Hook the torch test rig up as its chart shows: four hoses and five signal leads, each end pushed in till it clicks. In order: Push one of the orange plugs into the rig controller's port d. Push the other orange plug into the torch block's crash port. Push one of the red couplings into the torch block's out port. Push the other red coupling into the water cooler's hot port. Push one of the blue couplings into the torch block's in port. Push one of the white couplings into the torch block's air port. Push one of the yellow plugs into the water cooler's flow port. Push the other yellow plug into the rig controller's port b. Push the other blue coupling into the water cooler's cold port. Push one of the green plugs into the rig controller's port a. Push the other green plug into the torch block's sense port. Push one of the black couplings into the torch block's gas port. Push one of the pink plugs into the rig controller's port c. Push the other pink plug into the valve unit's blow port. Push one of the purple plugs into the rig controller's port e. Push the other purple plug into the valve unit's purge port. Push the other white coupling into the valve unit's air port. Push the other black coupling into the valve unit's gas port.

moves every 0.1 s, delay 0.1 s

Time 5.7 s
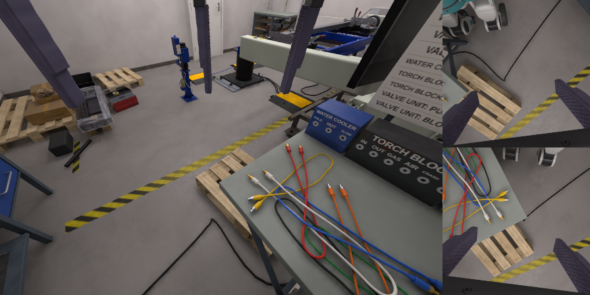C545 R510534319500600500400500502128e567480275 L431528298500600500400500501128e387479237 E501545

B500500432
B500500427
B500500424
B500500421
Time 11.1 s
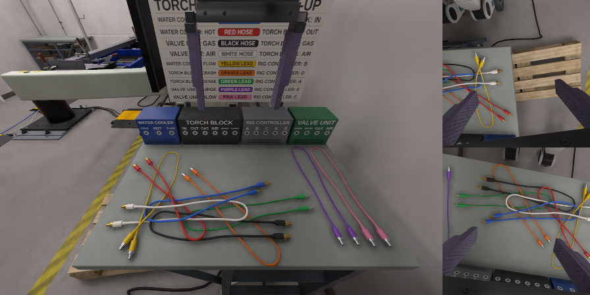C541 R506536319500600500400500498128e566482276 L389546281513598516401513496128e368509201 E498541

L500528499502510497500e489532499
L505528501502512497500e490531503
L510527504502513497500e491529507
L513525506502514498500e492526510
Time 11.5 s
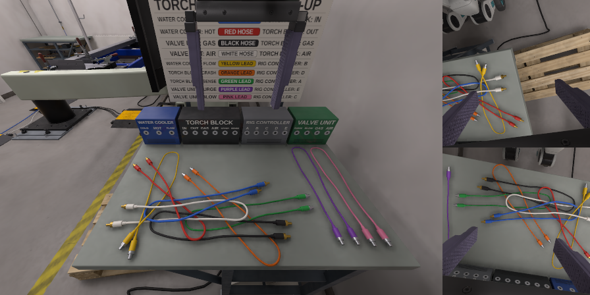C541 R506536319500600500400500498128e566482276 L389557281520597516402518511128e365520201 E498541

L515523508502516499500e493523513
L517521508503516500500e494522515
L519518509503516501500e494521517
L519515509503517502500e495516519
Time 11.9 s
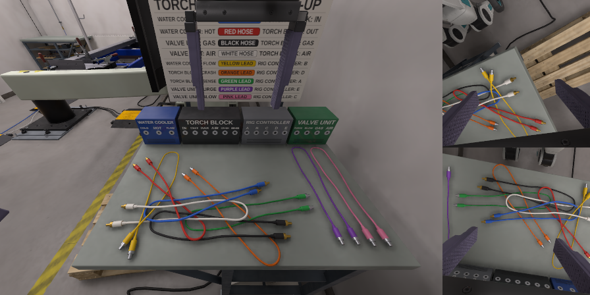C541 R506536319500600500400500498128e566482276 L397569284526595514409519537128e361533208 E498541

L519514509503516502500e496511519
L518511508503516503500e497507518
L517509508503515504500e498504518
L516508507503514504500e498502517
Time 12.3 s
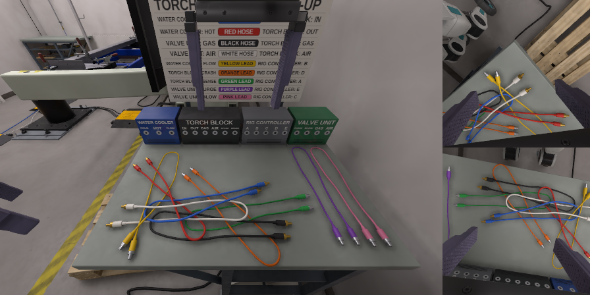C541 R506536319500600500400500498128e566482276 L404574288526596512419515556128e360536214 E498541

L513507506503513504500e500501514
L511505505502512504500
L510504504502511504500
L509503503502510504500
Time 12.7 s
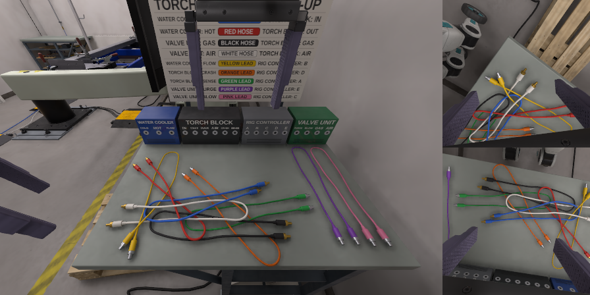C541 R506535319500600500400500498128e566482276 L410577290522597511431507572128e360536222 E498541

L507503503502508504500
L505502503502506503500e501498507
L503501502501505502500e501497505
L502501501501504502500
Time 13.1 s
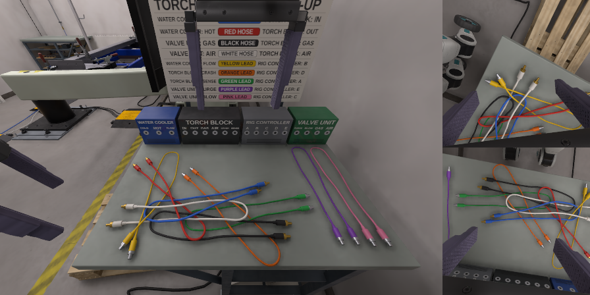C541 R506536319500600500400500498128e566482276 L413578292518598511441502580128e360536226 E498541

hold
L501500500500501500500
hold
hold
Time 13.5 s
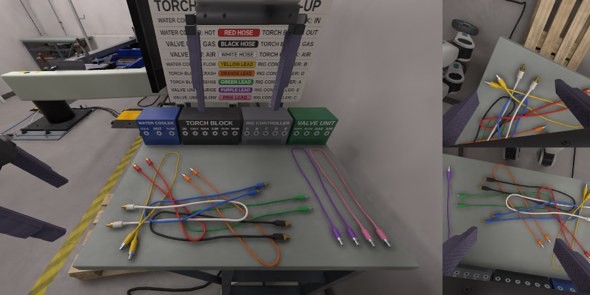C541 R506536319500600500400500498128e566482276 L414579292517598511444500583128e360536227 E498541

R515509495501494500489
R532518490503488500473
R546525487504483501500e557508488
R553528485504480501460e563514484
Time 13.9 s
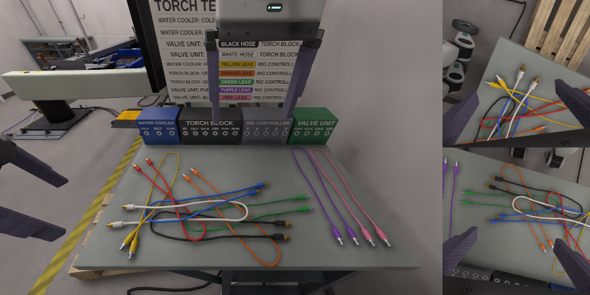C541 R518543315499600504402500482117e582484273 L414579292517598511444500583128e360536227 E498541

R556531483503479501467e565522481
R556532483503478501472e563530478
R556532483503478501500e560536473
R556532483503479501484e557542468 L500500500
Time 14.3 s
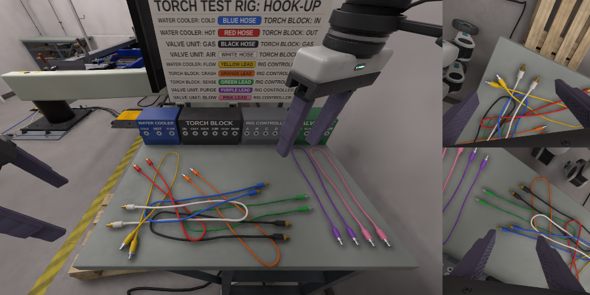C541 R542557308495599509413500451068e610497263 L414579292517598511444500583128e360536227 E498541

R557532483503479502500e552548462
R557532482503479502483e546553457
R556531483503479502500e538557453
R554530484502480502492e527555453
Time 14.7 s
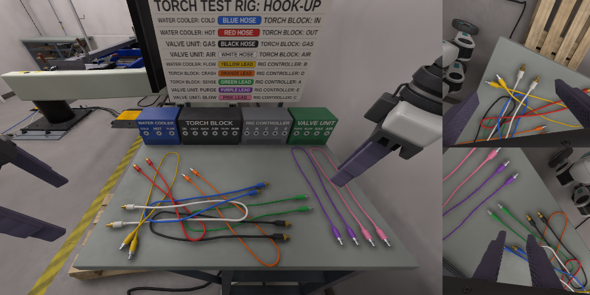C541 R567571300487598512433500426035e631520244 L414579292517598511444500583128e360536227 E498541

R544525487501483501500
R532517491501488500500
R517509495500494500500
R506503498
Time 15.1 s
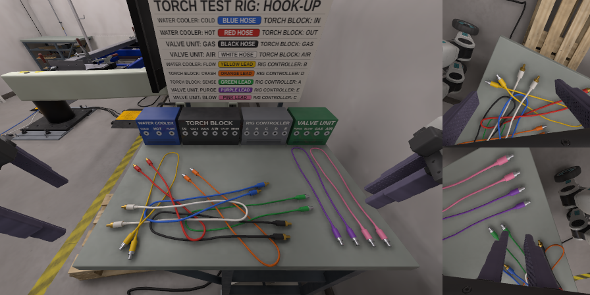C541 R580579296482598511448500415027e635534232 L414579292517598511444500583128e360536227 E498541

hold
hold
R485503508500501500500
R469507516501502501500
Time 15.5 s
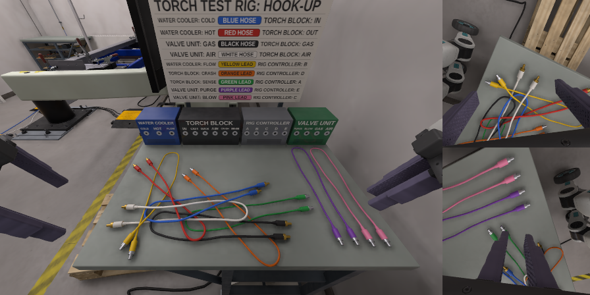C541 R579580297482598511448500415027e635533233 L414579292517598511444500583128e360536227 E498541

R456510523502502502500
R448512527502503503500
R445513528503503504500e480470544
R443513529503503505500e475473545
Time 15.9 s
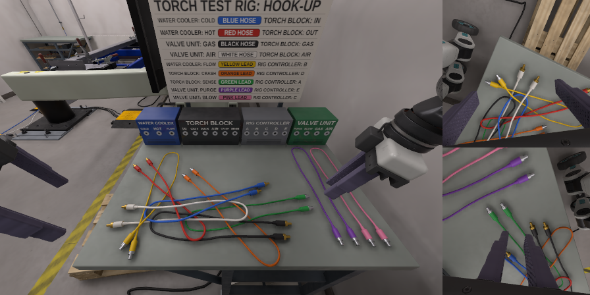C541 R561584306480597513445500417027e631524245 L414579292517598511444500583128e360536227 E498541

R443513529503504505500e470478546
R443514529503504504500e466484547
R444513529503503504500e462488545
R443512528503503505500e460492541
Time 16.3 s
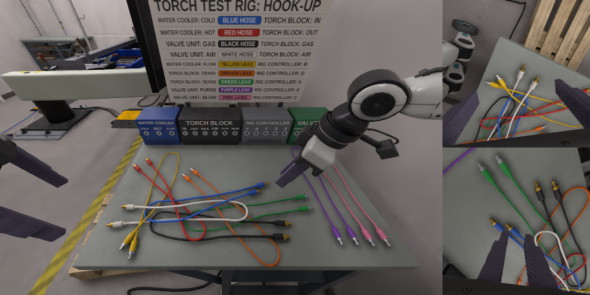C541 R537590319477596517441500419027e618514266 L414579292517598511444500583128e360537227 E498541

R443513529504503505500
R443513529504503504500
R443514529503503504500
R443514529503503503500e450506529
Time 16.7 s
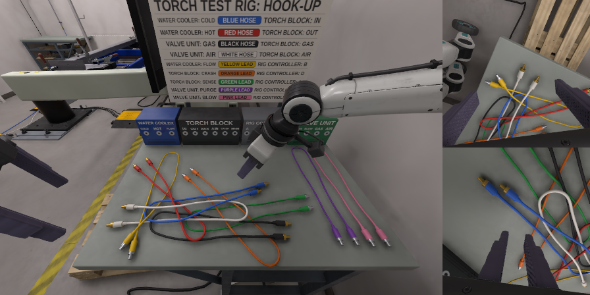C541 R512596331473594522438500422027e599512283 L414579292517598511444500583128e360536227 E498541

R444515529503503503500e448508525
R445516529503502503500e447514522
R445517529503502503500e448519518
R448516527503502503500e449519513
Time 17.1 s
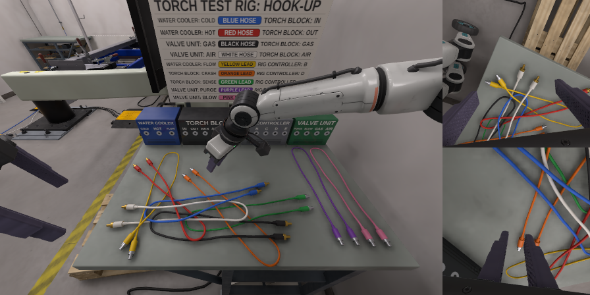C541 R489603343470592525435500424027e576517295 L414579292517598511444500583128e360536227 E498541

R457513522
R470509516502501502500
R484504509
R495500504
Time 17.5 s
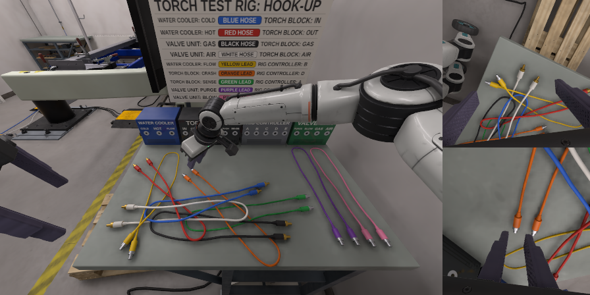C541 R472609351469591527434500425027e558525299 L414579292517598511444500583128e360536227 E498541

hold
hold
R501516501500501500500
R502531501
